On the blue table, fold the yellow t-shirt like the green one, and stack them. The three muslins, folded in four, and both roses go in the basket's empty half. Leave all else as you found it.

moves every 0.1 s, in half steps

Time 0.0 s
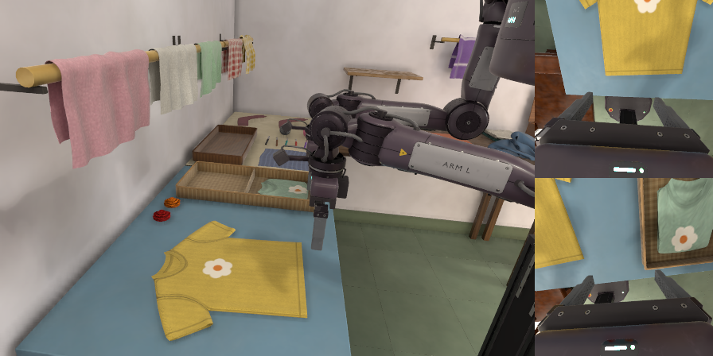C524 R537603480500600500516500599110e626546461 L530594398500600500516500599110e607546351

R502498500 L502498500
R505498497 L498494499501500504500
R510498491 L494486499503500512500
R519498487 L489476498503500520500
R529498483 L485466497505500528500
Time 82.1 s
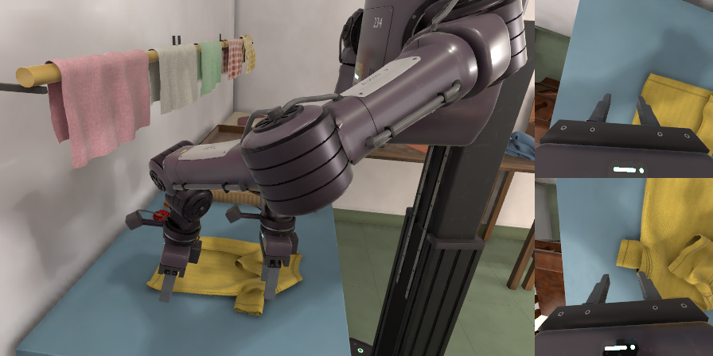C524 R506624388492599486489514598051e545573468 L454627387476597498489500599046e509530331

Re442482500
Re435478505
R502498501e429472511
Re425466514
Re423460514
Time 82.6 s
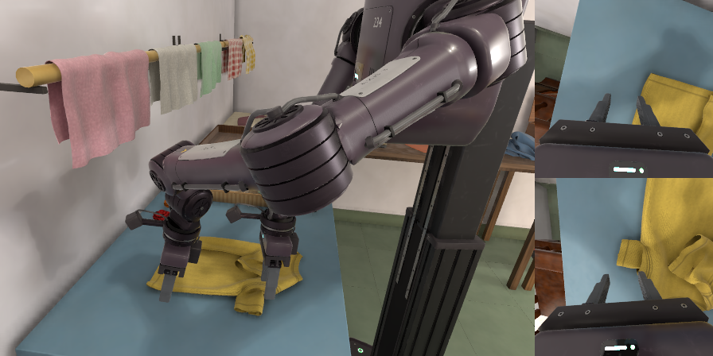C524 R506624388492599486489513599051e527566470 L454627387476597498489500599046e509530331

Re437464511
R500498502
hold
hold
hold
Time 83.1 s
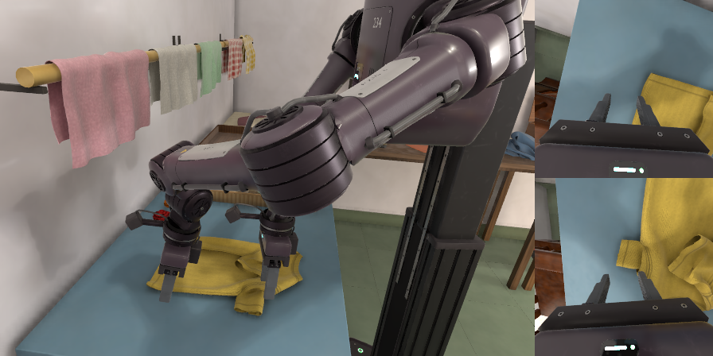C524 R506624388493599486489513599051e519562472 L454627387476597498489500599046e509530330

R500502502502504500496 L498500507500502500497
R496506501503508497491 L493504514500506498500
R494510499505510497500 L489506523499508496500
R492514500507512496486 L487508530499510496500
R491514498507514494500 L485508530499512496500
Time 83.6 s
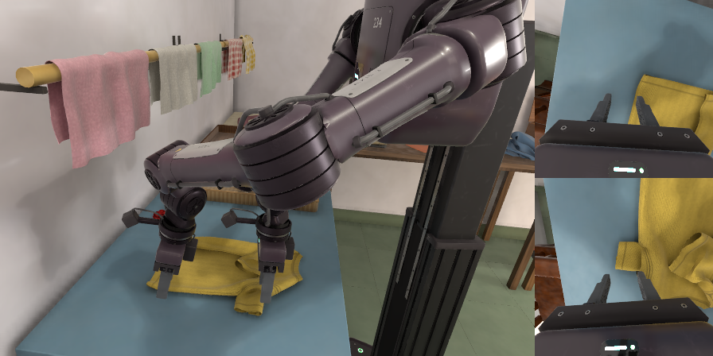C524 R504626387494599490497509600041e519561468 L452628391478598499495500600043e506531336

R492514500507516494491 L487510530501512496492
R491514498507516496500 L487510530501512496500
R493512498507514496497 L487508530499512494500
R494510499505514497500e491486480 L486506528499510496500
R496508501505512497500e486484485 L489506523500508498497
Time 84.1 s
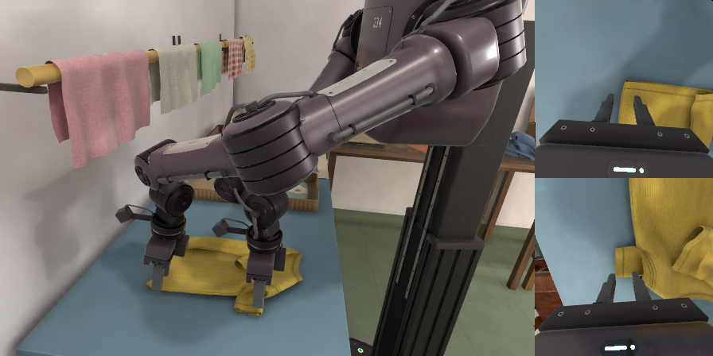C524 R502630387498600498512502599029e519559461 L447631399483599501506500600035e502532346

R496506501503508497500e487486487 L494504516500506498500
R498504500501504498500 L497500511500504498500
hold
hold
hold
L502500501
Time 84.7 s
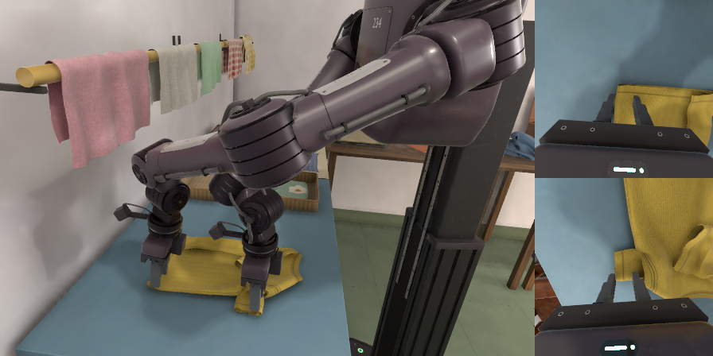C524 R501632386500600500516500599029e517557459 L446632401484599501509500600032e501532349

R502500501
R502504501 L502502501
R503506503 L502504501
R501512506 L503508503
R501516504 L501512504
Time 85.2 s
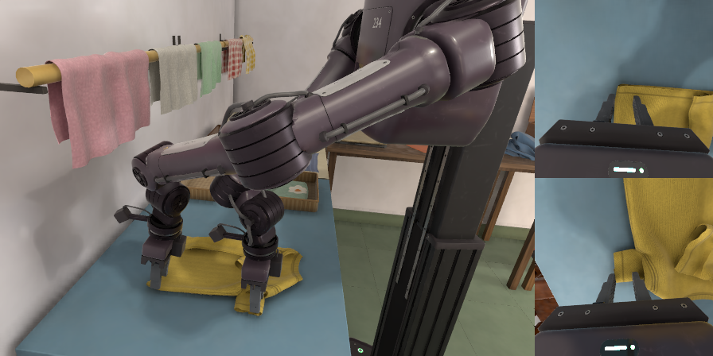C524 R501634387500600500516500599029e518557460 L446634401484599501509500600032e502533350

R503514503 L501512504
R502512501500500500497 L502510501
R502508501 L502508501
R502506501 L502506501
hold
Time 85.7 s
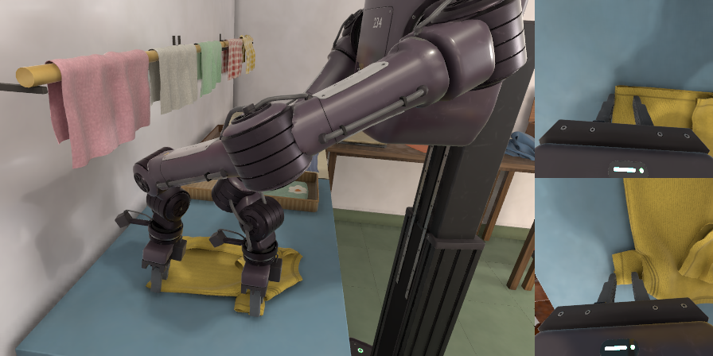C524 R501636387500600500516500599027e518558460 L446636402484599501509500600032e502534351

R501506504
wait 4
R501506504500500500497 L502502500500500500495
hold
hold
hold
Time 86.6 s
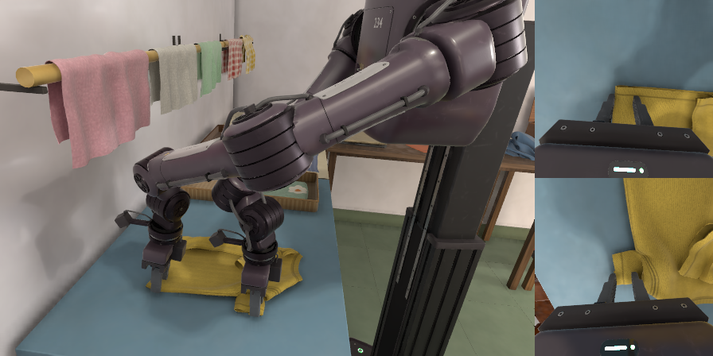C524 R501636387500600500516500599024e518558460 L446636402484599502509500600028e502534351

hold
hold
R503506503500500500497 L504502501498500500496
hold
R503506505500500500496 L503502503500500500496
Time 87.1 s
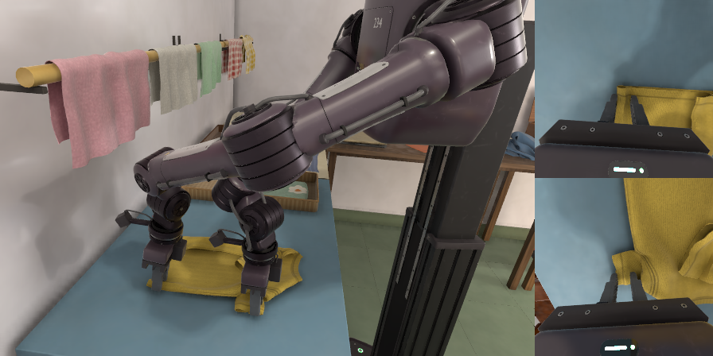C524 R501636387500600499516501599018e518558460 L446636402484599502509500600020e502534351

L503502505
R501506504502500500497 L503502505500500500496
L503502505
R503506503500500500496 L503502505498500500496
L503502505
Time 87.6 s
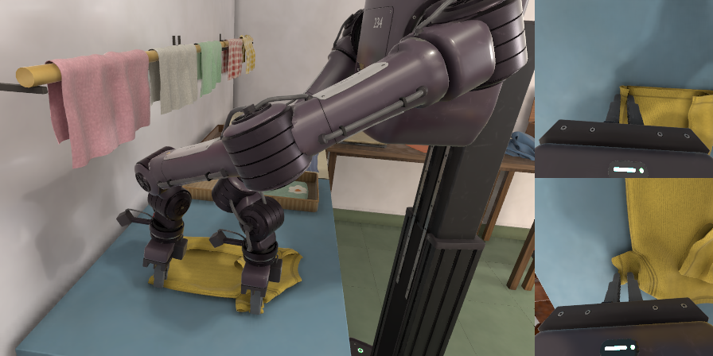C524 R501636386500600500516500599012e518558459 L446636403484599501509500600011e502534352

R501506506500500500496 L503502505500500500496
L503502505
R503506505500502500495 L503502505500500498495
L503502505
L503502505500500500500
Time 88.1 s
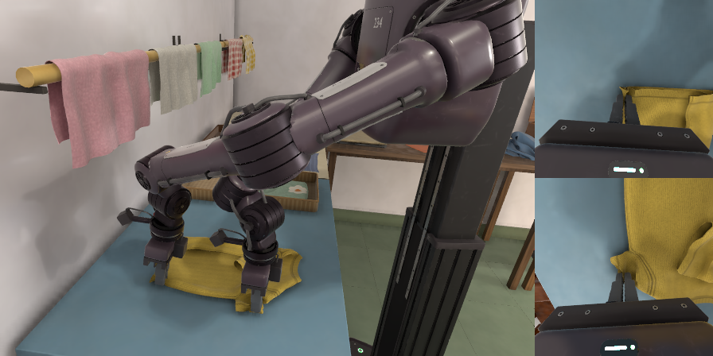C524 R501636387500600499517501599003e518558460 L446636404485599501509500600004e501535353

L504502507
hold
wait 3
R500500502500502500500
R500494500498506500500 L502500501
R499486494496512501500 L502498501
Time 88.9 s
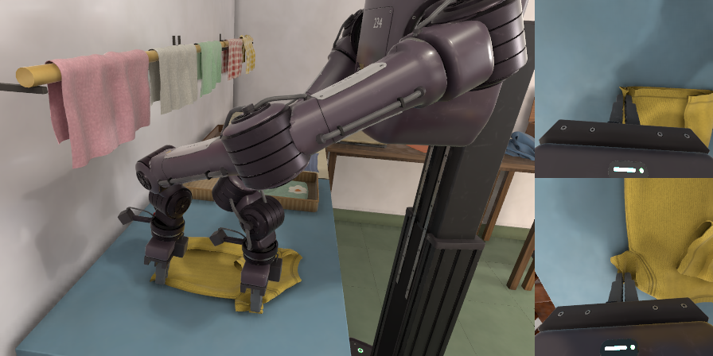C524 R501636386500600499519501598003e518558460 L446636405484599502510500600004e501535354

R498480492496516501500 L502496501
R496482491494518501500e510506500
R495488487494518501500e513508501 L502496501
R495492487494520501500e506504501 L504496501
R493492487495518503500
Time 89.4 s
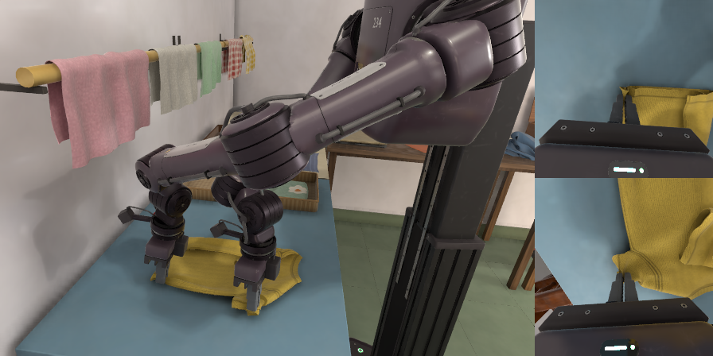C524 R499632383498600494535506593003e520560460 L446636405484599502510500600004e501534353

R493494489495516503500
R496494491494514501500 L500498502
R497496495496510501500
R497496497497506503500 L502496501
R500498498499504502500
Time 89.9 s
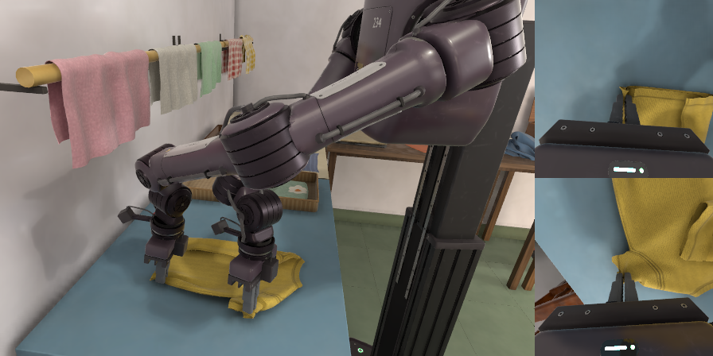C524 R497631380495599491545511589003e521560461 L446635405485599502510500600004e501534353

R502498501
hold
hold
hold
Le505512505
Le515528503
